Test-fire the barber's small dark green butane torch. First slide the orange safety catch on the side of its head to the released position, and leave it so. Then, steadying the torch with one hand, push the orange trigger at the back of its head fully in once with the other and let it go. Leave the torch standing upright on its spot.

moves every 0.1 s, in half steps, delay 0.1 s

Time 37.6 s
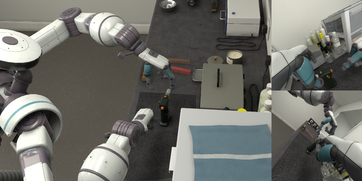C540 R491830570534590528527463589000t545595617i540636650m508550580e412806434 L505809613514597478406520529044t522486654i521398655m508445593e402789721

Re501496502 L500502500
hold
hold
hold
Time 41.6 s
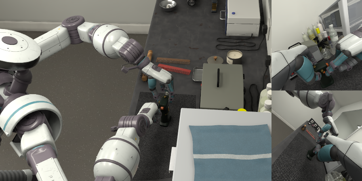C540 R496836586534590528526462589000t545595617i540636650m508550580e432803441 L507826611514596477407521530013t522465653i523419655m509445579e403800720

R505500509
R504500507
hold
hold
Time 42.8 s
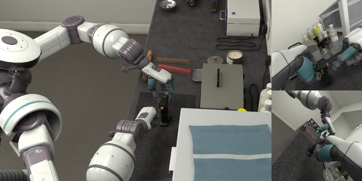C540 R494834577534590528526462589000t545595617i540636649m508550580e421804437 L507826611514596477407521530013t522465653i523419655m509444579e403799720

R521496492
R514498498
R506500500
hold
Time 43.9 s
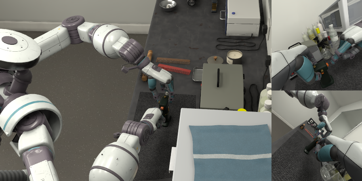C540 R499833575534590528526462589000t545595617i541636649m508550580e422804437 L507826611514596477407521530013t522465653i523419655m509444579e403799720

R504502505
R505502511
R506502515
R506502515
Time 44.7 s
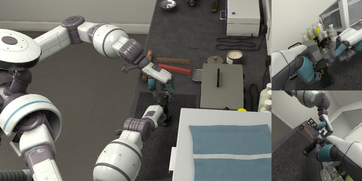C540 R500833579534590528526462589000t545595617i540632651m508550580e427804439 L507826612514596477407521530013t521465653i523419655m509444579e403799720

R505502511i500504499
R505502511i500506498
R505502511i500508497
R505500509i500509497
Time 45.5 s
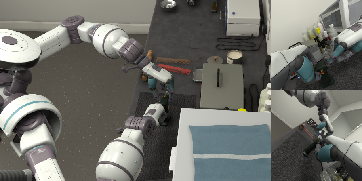C540 R501834581534590529526462589000t545595617i539629652m508550580e430804440 L508826612514596477407521530013t521465653i523419655m509444579e403799720

Ri501514495
Ri501515494
R502500501i501516494
R498500494
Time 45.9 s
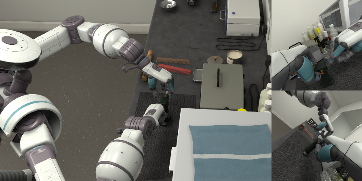C540 R501834581534590529526462589000t545595617i540631652m508550580e430804440 L508826612514596477407521530013t521465653i523419655m509444579e403799721

R493498483i501516493
R487496475i500515493e465496487
R482492474i500515493e460500482
R476490482i501511495e465502487
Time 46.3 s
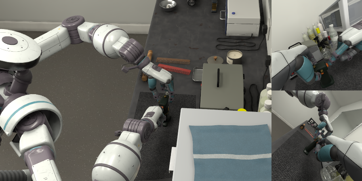C540 R499834577534590528526462589000t545595617i540641648m508550580e425804438 L507826612514596477407521530013t521465653i523419655m509444579e403799720

R475488492i501503499
R483496499i500492504
Ri500488505
Ri500490504
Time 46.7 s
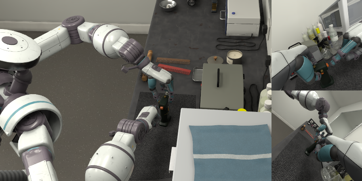C540 R495831575534590528526462589000t545595617i540644647m508550580e420804436 L507826611514596477407521530013t521465653i523419655m509444579e403800720

Ri500495502
R500500500 L502512499t501488497i502516496
R498492492 L502508499t501496499i501505499
R495484483 L502504499t500501500i500499500
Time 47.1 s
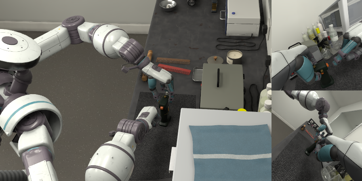C540 R495831575534590528526462589000t545595617i540637650m508550580e420804436 L507826611514596477407521530013t521465653i523419655m509444579e403800720

R491472474 L500502500
R488464470 L499500498i500499500
R488456470 L500498500t500501500
R489454470 L500496500t500503500i500498500
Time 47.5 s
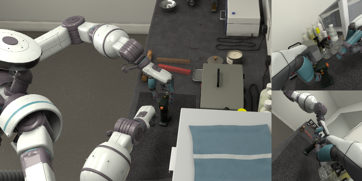C540 R493825570534590528526462589000t545595617i540636650m508550580e414806434 L507826611514596477407520530016t521467653i523417655m509444579e403799720

R491452474e482504497 L500488500t500507500i499493499m500501504
R492456477e489502499 L500476500t501511500i499490499m500500507
R493462483e494502500 L500460500t501511500i499489500m500500507
R494468487 L498448501t501507500m500500508
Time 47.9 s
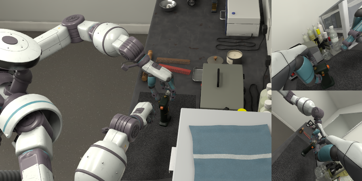C540 R491815564534590528526462589000t545595617i540636650m508550580e410808433 L507822611514596477407520530028t521476653i522409654m509445584e403798720

R498478492 L492436502m500500506e496458501
R499484496 L488428508m500501506
R499492496 L477430513
L467438517
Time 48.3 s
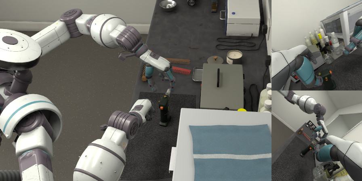C540 R490810563534590528526462589000t545595617i540636650m508550580e410808433 L505808612514596477407521530035t521480653i522404655m509445592e403790720

L460446522
L456456523
L462470519e471482523
R498500501 L471480514e478486517
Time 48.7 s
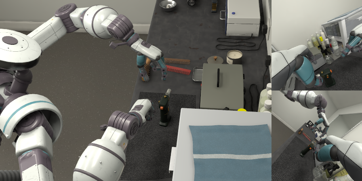C540 R490810563534590528526462589000t545595617i540636650m508550580e410808433 L497798617514596477407521530035t521481653i522404655m509446593e397785724

L484490509e486492510
hold
hold
hold
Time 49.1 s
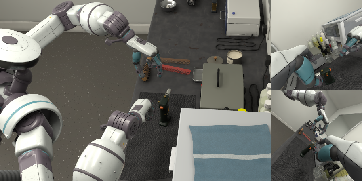C540 R490810563534590528526462589000t545595617i540636650m508550580e410808433 L494796618514596477407521530035t521481653i522404655m509446593e394783727

hold
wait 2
R500498500
hold
hold
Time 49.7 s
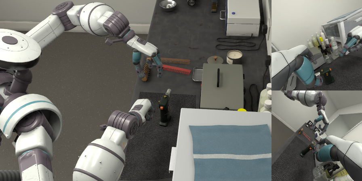C540 R490810563534590528526462589000t545595617i540636650m508550580e410808433 L494796618514596477407520530035t521481653i522404655m509446593e394783727

hold
hold
hold
hold
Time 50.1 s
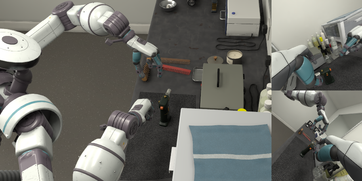C540 R490810563534590528526462589000t545595617i540636650m508550580e410808433 L494796618514596477407520530035t521481653i522404655m509446593e394783727

hold
hold
hold
hold
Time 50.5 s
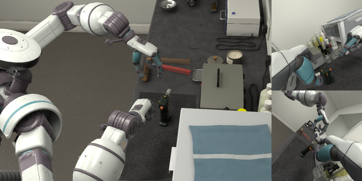C540 R490810563534590528526462589000t545595617i540636650m508550580e410808433 L494796618514596477407520530035t521481653i522404655m509446593e394783727

done
